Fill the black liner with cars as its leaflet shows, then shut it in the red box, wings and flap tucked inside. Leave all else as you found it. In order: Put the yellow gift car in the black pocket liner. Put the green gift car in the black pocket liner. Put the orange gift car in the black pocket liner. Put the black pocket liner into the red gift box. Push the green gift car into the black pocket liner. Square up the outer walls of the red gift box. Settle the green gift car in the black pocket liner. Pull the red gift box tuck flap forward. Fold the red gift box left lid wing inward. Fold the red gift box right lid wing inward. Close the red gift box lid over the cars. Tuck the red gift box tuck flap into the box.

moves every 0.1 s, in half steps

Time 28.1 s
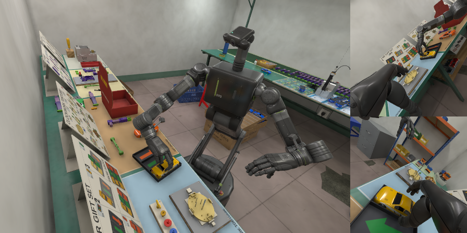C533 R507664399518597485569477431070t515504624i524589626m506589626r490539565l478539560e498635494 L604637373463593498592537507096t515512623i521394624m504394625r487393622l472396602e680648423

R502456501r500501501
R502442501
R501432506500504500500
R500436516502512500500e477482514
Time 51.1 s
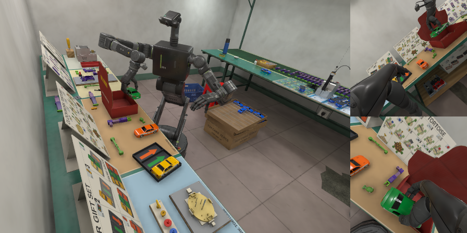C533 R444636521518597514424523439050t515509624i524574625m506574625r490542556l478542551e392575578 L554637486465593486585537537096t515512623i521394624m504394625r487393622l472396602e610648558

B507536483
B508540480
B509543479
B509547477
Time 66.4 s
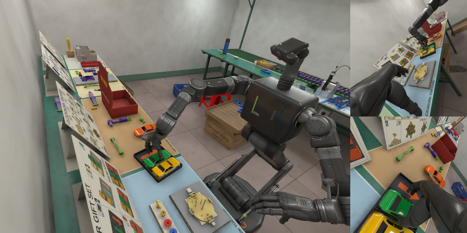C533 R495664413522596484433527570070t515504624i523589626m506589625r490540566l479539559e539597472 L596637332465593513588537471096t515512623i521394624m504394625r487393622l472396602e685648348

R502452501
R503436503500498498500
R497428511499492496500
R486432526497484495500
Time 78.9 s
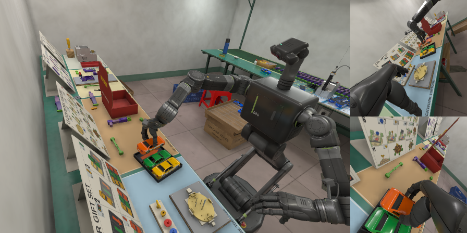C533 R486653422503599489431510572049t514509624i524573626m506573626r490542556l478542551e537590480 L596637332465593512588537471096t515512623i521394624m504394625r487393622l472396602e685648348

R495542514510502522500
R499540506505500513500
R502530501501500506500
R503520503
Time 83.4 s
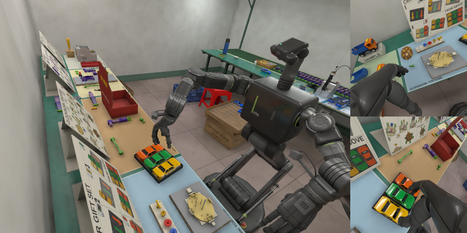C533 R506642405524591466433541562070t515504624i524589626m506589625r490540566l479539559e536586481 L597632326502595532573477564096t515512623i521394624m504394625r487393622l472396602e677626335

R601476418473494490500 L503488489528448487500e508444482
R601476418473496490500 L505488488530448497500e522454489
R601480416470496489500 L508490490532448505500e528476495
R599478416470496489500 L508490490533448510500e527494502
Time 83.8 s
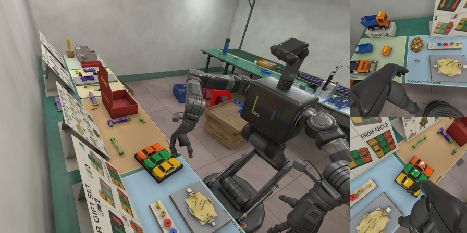C533 R528637386532580450435557550070t515504624i524589626m506589625r490540566l479539559e538587476 L598629324490585551543457579096t515512623i521394624m504394625r487393622l472396602e681617332

R601478416472494488500 L508490490536448512500
R601476416472494488500 L508488492536448512500
R599480416470496489500e521512452 L509490494533448510500
R599478416471496491500e526508453 L507490494533448510500
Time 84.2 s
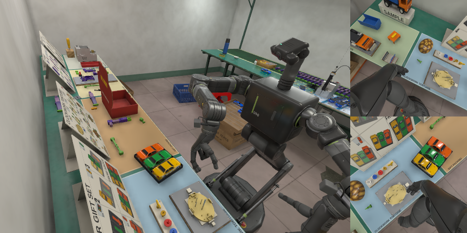C533 R550632367540566436439571535070t515504624i524589626m506589625r490540566l479539559e542589467 L598627322461568562516439578096t515512623i521394624m504394625r487393622l472396602e688617333

R601478416471496491500e530510447 L509490494535448510500
R598480419473496490500e534510446 L509492494533452510500
R589482425475496490500 L507492496531454509500
R567484445480496493500 L504492499522464507500
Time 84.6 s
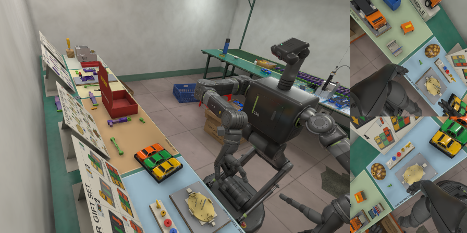C533 R571627348546549426443580518070t515504624i524589626m506589625r490540566l479539559e549591456 L599625320434549557496422562096t515512623i521394624m504394625r487393622l472396602e696616335

R543488467486498495500 L502494501515478504500
R519492485 L500496502507490502500
hold
R500498502498500500500
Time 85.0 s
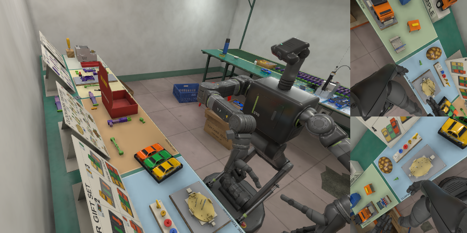C533 R577626343548544424445583513070t515504624i524589626m506589625r490540566l479539559e552592453 L599625320427544553491418556096t515512623i521394624m504394625r487393622l472396602e698616335

R501498504
hold
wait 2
L501496504
L499496506
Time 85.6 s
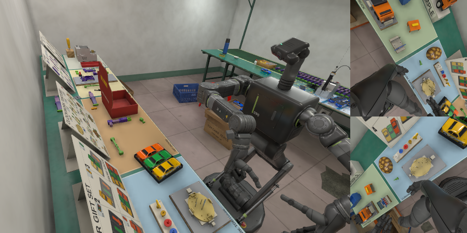C533 R577626343548544424445583512070t515504624i524589626m506589625r490540566l479539559e551592453 L599625320427544553491418556096t515512623i521394624m504394625r487393622l472396602e698616335

hold
hold
hold
B501498500
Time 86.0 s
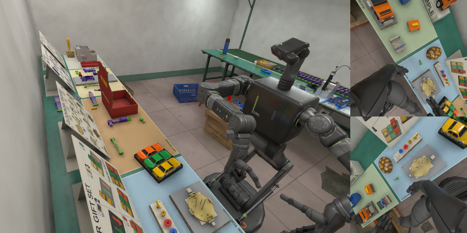C533 R577626343548544424445583512070t515504624i524589626m506589625r490540566l479539559e551592453 L598625320427544553491418556096t515512623i521394624m504394625r487393622l472396602e698616335

B502492500
B504484500
B506476500
B509468501
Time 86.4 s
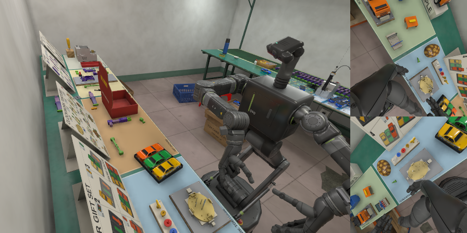C533 R571626349548544424445582512070t515504624i524589626m506589625r490540566l479539559e546592458 L593625326427544553491418556096t515512623i521394624m504394625r487393622l472396602e693616340

B511460501
B512454501
B514449501
B515444501
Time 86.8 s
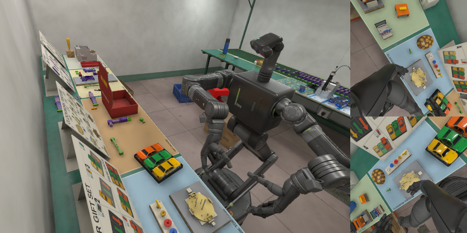C533 R555626364548544424445583512070t515504624i524589626m506589625r490540566l479539559e531592472 L577624341427544553491418556096t515512623i521394624m504394625r487393622l472396602e678616354

B516439501
B517437501
B518435501
B518433501
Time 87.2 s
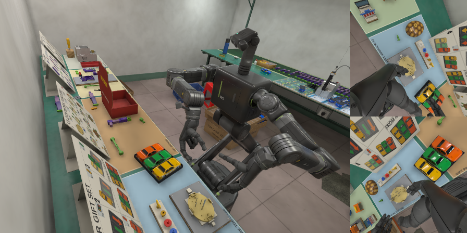C533 R534626384549544424445583512070t515504624i524589626m506589625r490540566l479539559e510592491 L556625361427544553491418556096t515512623i521394624m504394625r487393622l472396602e658616374

B518434501
B518436500
R502498501 B517438501
B516441501
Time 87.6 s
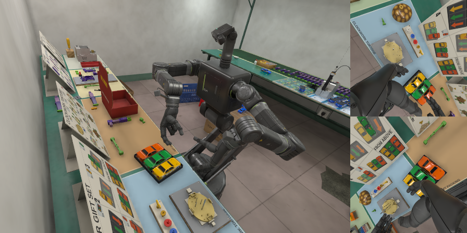C533 R513626403549544424445583512070t515504624i524589626m506589625r490540566l479539559e489592511 L534625380427544552491418556096t515512623i521394624m504394625r487393622l472396602e636616394

B515445501
B513451501
B511457501
B510464500
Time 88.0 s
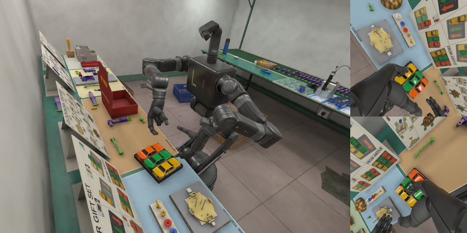C533 R497626418549543424445583512070t515504624i524589626m506589625r490540566l479539559e472592526 L519624395427544552490418556096t515512623i521394624m504394625r487393622l472396602e620616410

B508471500
B505479500
B503488500
B501495500
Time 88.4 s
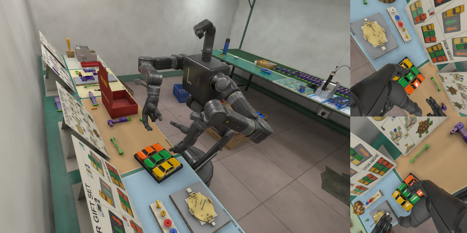C533 R491626424549543424445583512070t515504624i524589626m506589625r490540566l479539559e465592533 L513624401427544552490418556096t515512623i521394624m504394625r487393622l472396602e613616417

hold
hold
hold
hold
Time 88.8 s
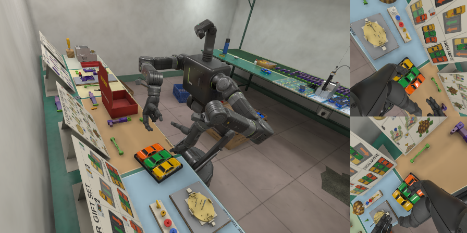C533 R492626423549544424445582512070t515504624i524589626m506589625r490540566l479539559e465592533 L513625400427544552491418556096t515512623i521394624m504394625r487393622l472396602e612616417

R498520507 L498520507
R498544509 L499544506
R498556509 L499554506
R498550507 L499550506
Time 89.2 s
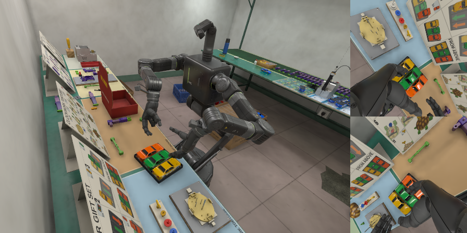C533 R491636424549544425445583512070t515504624i524589626m506589625r490540566l479539559e464597534 L513634401427544552491418556096t515512623i521394624m504394625r487393622l472396602e615617419

R497530505 L499530506
L499510504
hold
R501498504
hold
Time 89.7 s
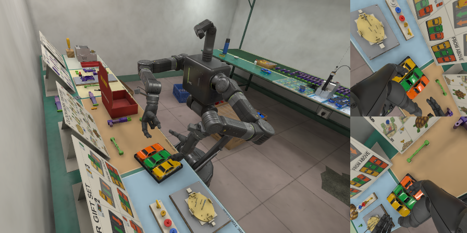C533 R491638425549543424445583512070t515504624i524589626m506589625r490540566l479539559e463600535 L513637402427544552491418556096t515512623i521394624m504394625r487393622l472396602e616618419

hold
Lt505497501i500497499m500499500
Lt534476501i501487494m500492499r500497499
Lt556446489i503478488m500478495r499488496l498496497
Lt552421468i505469477m500465486r497476488l494493495
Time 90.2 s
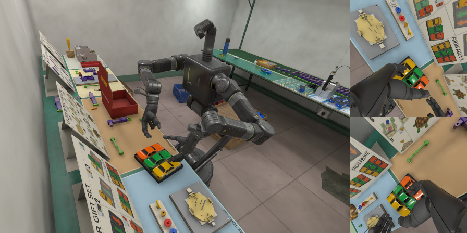C533 R491638425549544424445583512070t515504624i524589626m506589625r490540566l479539559e463600535 L513637402427544552490418556091t551489624i522382619m504383624r487388620l472395602e616618419

Lt514414454i504475480m500469484r496473484l491487489
Lt484436462m501481487l491485486
Li501494494m501490491r498490492l494489489
Lt488488493i501497496m500493493r499492492
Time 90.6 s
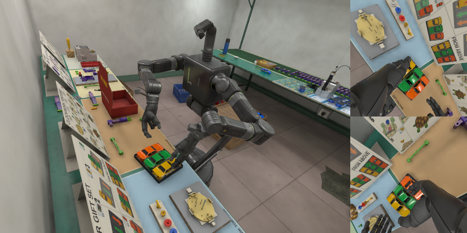C533 R491638425549544424445583512070t515504624i524589626m506589625r490540566l479539559e463600535 L513637402427544552490418556030t560399576i526358600m505350605r483360603l462382591e616618419

Lt494496498i501497496r499494493l498496496
Rt504503501i500503499 Lt496498500l498495494
Rt531520499i501515497m500509501r500499505l500500502 Lt497499500i500499499
Rt552545487i502534488m500532498r498509534l500500514
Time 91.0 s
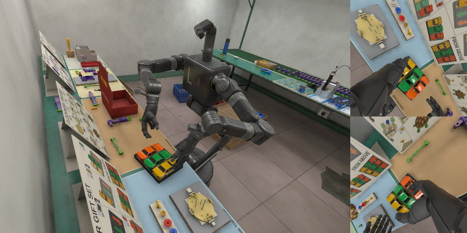C533 R491638425549544424445583512067t536515625i525599624m506595626r490539570l479538561e463600534 L513637402427544552490418556030t555396575i527356596m504347602r482355597l460379588e616618419

Rt549566468i502542479m499547490r494550554l492521540
Rt516574455i501531481m498545481r492594531l482564536
Rt489558461i500516488m498530480r494593495l478577511
Ri500509492l488556489
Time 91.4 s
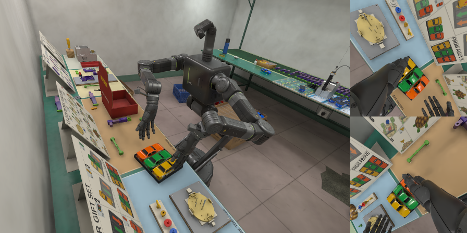C533 R491638425549544424445583512030t566598576i526637603m504649607r482635607l459607598e463600534 L513637402427544552490418556030t555396575i527356597m504347602r482355597l460379588e616618419

Rt488511494i501506494m500507493l497522487
Rt493503500i501505495r500505495l502508492
R504508499m500502498l501506494 L499508504
R508528492 L496528507
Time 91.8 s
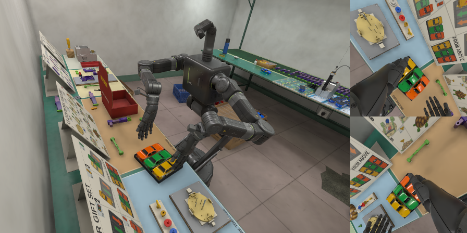C533 R491640424549544424445583512029t555604574i527643597m504653602r482645598l460622586e463600534 L512639402427544552491418556030t555396575i527356597m504347602r482355597l460379588e616618419

R512546489e516520482 L492546508
R512554489500500500500e517522484 L494556508
R509548494 L496550507
R506538499 L498538507
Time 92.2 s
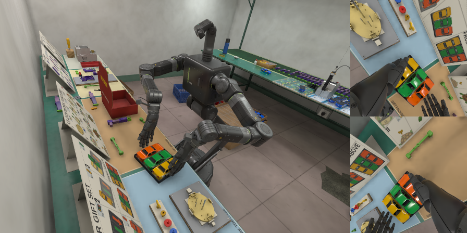C533 R493651422549544425445583512030t555604574i527644597m504654602r482645598l460623585e466605532 L511650403427544552491418556030t555396575i527356597m504347602r482355597l460379588e616622421

R505522497 L492522510
R514510488 L486508518
R520500483 L483500523
R520498483 L481498523m500500499r500500501
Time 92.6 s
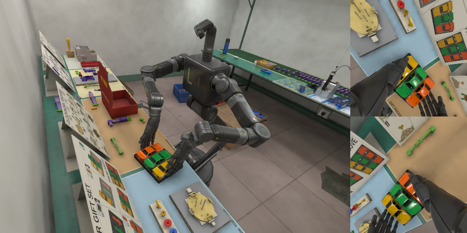C533 R495654419549545425444582513031t555604574i527644596m504656599r482647595l460623585e469607529 L508652406427545552490418557031t555396575i527356597m504344599r482353594l460379587e615625421

R521494485 L482496521m500501501r500501502
R514490490m500496505r501497504 L488490517i500501501m500503504r500503504l500499498
R510476498 L490478517i500501501m501504505r500506507l500499498
R505458505i500498502l500499501 L488460519m501505506
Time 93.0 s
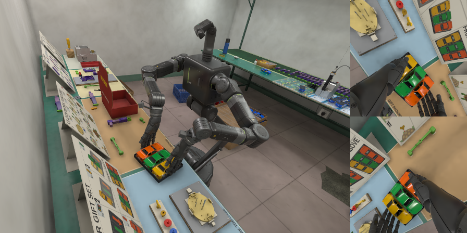C533 R496652418548546425444581514032t555604574i527645595m504658596r482649592l460624584e471606527 L507650407427546551488419557033t555396575i527356596m504341595r481350591l461379588e613625421

R501436514i500498503r501495507 L484440527m501507508r501507509l499498496
R497422521m501494508r501494507l500499501e481462513 L480424536i500501500m501509511r501506508l499498496
R490414527i499497503m501493508r501493508l500498502e476456520 L474418543i499501500r501507508l499498495
R488418534i500499501m501492509e474462527 L469422549i499501501m502510512r502509511
